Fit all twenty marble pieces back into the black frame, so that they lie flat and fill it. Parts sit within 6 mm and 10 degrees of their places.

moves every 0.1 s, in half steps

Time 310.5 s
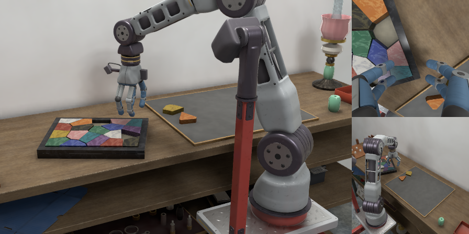C522 R468637607499600501529500596064t519460642i518540641m482541642r482459642e542542561

R580498574501476498500
R580500574503476499500
R580502574503476499500
R577506572501476498500
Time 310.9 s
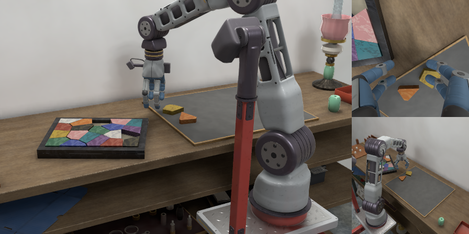C522 R485637623500600501511499599064t519460642i518540641m482541642r482459642e550540564

R568514562500480500500
R554520548500484500500
R533522531501488498500
R516520515501492498500
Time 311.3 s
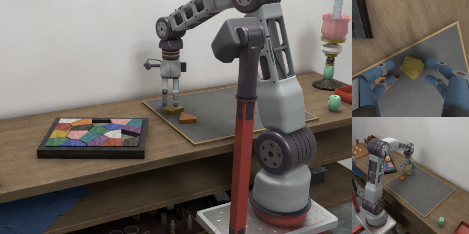C522 R497640633500600501499499600064t519460642i518540641m482541642r482459642e552541568

R505512504
R502504501
hold
hold
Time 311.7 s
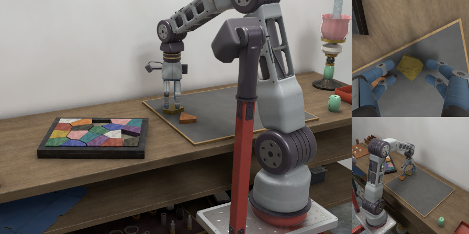C522 R498642634500600501497499600064t519460642i518540641m482541642r482459642e552541568

R498516499t500503495i500496495m500496495r500504495
R498530499t500505493i500495493m500495493r500505493
R499534502i500495493m500495493r500505493
R500526500i500496493m500496493r500504493
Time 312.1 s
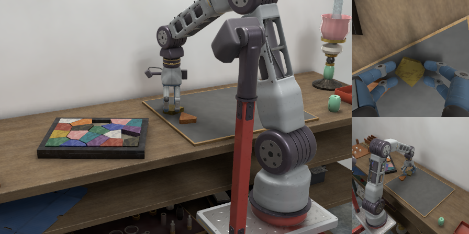C522 R497648634500600501497499600053t519465635i518534634m482534634r482466634e550542570

R500516500t500501499i500495496m500495496r500505496
R500506500t500502498i500495497m500495497r500505497
R500502500t500503496i500496499m500495499r500504499
Rt500503497i500495500m500496500r500504500
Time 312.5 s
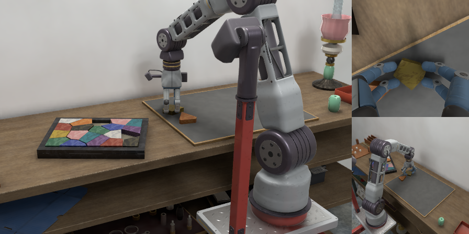C522 R497649634500600501497499600046t519468631i518529630m482529631r482470631e550542571

Rt500504498i500500501m500499500r500501500
Rt500504500i500501500m500501500
hold
Rt499500500i500494498m500495498r500504498
Rt500503499i500488496m500488496r500510496
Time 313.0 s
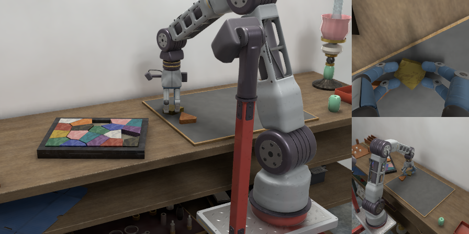C522 R497649634500600501497499600043t518470631i518529631m482529631r482471631e550542571

Rt500507497i500483493m500483493r500515494
Rt500509496i500483493m500483493r500517493
hold
Rt500509497
R500496500
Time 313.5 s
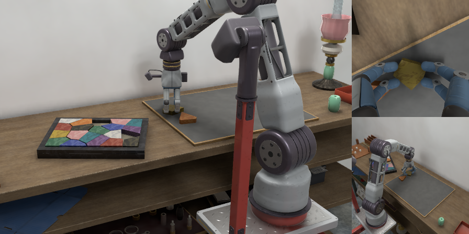C522 R497649634500600501497499600043t519470631i518528631m482529631r482470630e550542571

R500490500
R500478500502498501500
R498468499500494500500
R491468494500484500500
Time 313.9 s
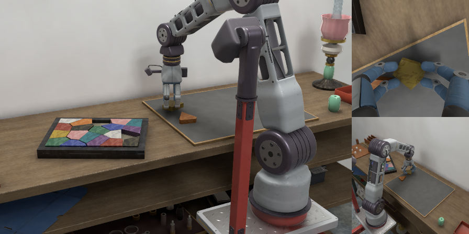C522 R497645634500600501495499600043t519469632i518528631m482528631r482470631e551541569

R485476490500476500500
R478480485500468500500
R473486482500464500500
R469488481500462500500
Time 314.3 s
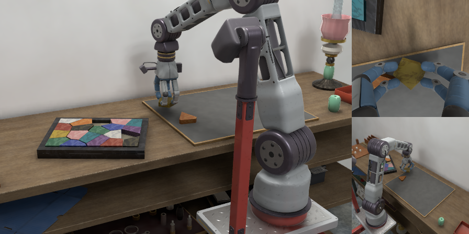C522 R492641630500600502469499595043t519469632i518528631m482528631r482470631e551541567

R468490478500462500500
R468494478500462500500
R468496478498462499500
R470498479498464499500
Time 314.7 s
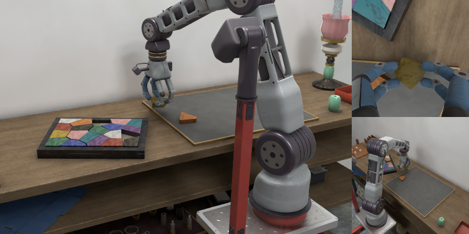C522 R485639626500600501444499583043t519469632i518528631m482528631r482470631e548541566

R470498479499464502500
R468498478499462502500
R468500478500462500500t499510496i500484494m500485494r500517494
R470500479500462500500
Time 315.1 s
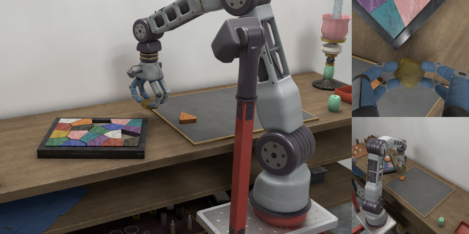C522 R478639621500600501423499564043t519469632i518528631m482528631r482470631e545542566

R468500478500462500500
R468500478500464500500
R468500478500464500500
R470500479500462500500
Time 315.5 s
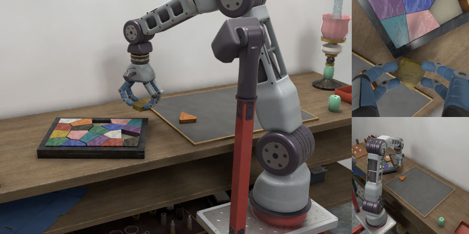C522 R472639617500600501408500540043t518469632i518528631m482528631r482471631e542543565

R468500478500462500500
R468498478500464500500
R468498478500464500500
R470500479498462499500
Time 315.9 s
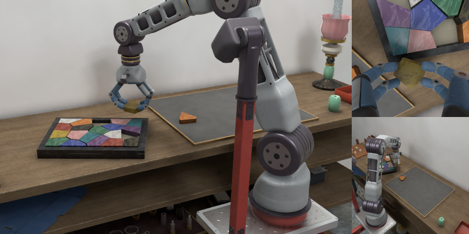C522 R465639612500600501401500513043t518469632i518528631m482528631r482471631e538544564

R470500479498462499500
R470500479499462502500
R468500478499462502500
R468500478500464500500
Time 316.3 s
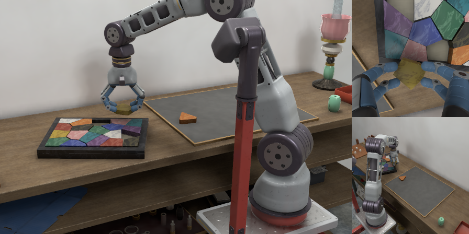C522 R459639608500600501401500488043t518469632i518528631m482528631r482471631e535545564

R468502478500464500500
R468500478500462500500
R470500479500462500500
R469502476500462500500
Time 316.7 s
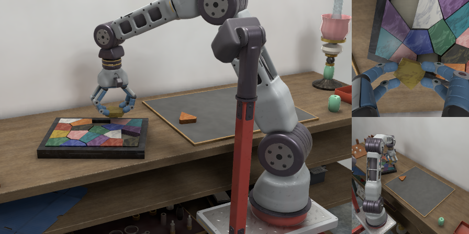C522 R451639603500600501410501457043t518469632i518528631m482528631r482471631e530547563

R468504478500464500500t500510495
R468504478500464500500
R471504482499464502500
R475508481499468502500
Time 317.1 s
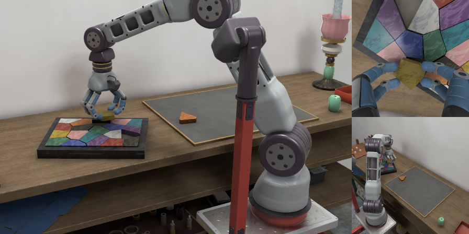C522 R445640599500600501422501437043t518469631i518528631m482528631r482471631e526549563

R480508485500474500500
R486508492500480500500
R494508498500488500500
R499504497500494500500
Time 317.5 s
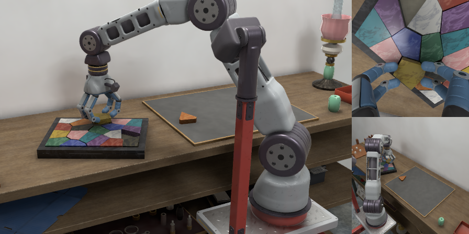C522 R442642597500600501433501426043t519469631i518528631m482528631r482471631e523550562

hold
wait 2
R501502503
R501504503499500502500
R499506502
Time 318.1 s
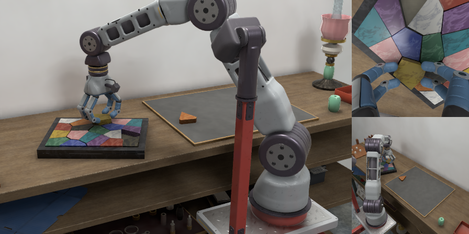C522 R442643597500600501434500425043t519469631i518528631m482528631r482471631e523550562

R500506500
R500508500
R502508501
hold
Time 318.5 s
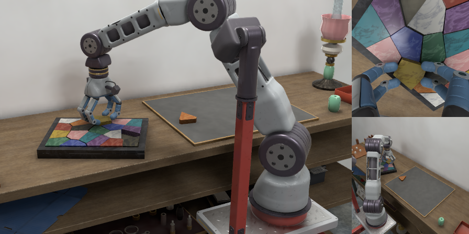C522 R442645597500600500434500425043t519469631i518528631m482528631r482471631e523551563

hold
hold
R500500500t500506497i500492497m500492497r500509497
Rt500499500i500499500m500499500r500501500
Rt500499501i500501500m500501500r500499500
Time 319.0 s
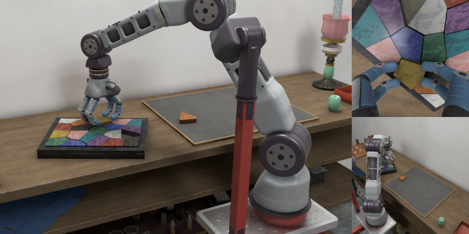C522 R442645597500600501434500425044t519469631i518529631m482528631r482471631e523551563

hold
Rt500499502i500502500m500502500r500498500
Rt500498503i500505502m500505502r500496502
Rt500499500
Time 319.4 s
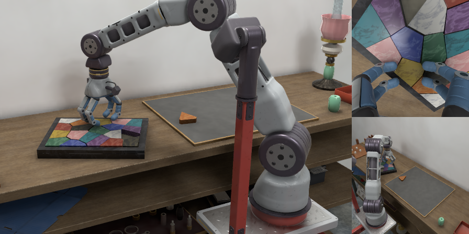C522 R442645597500600501434500425049t519467634i518532632m482532632r482468632e523551563

Ri500503501m500503501r500498501
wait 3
R500498500
R500494500
R500492500
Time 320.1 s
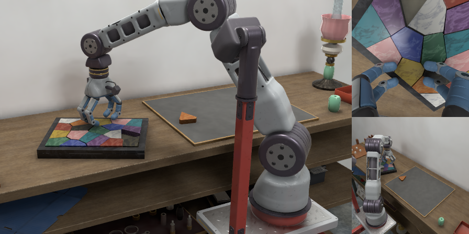C522 R442644597500600501434500425051t519467633i518534633m482534633r482467633e523550563

R500490500
R500486500
R500488500
R500494500
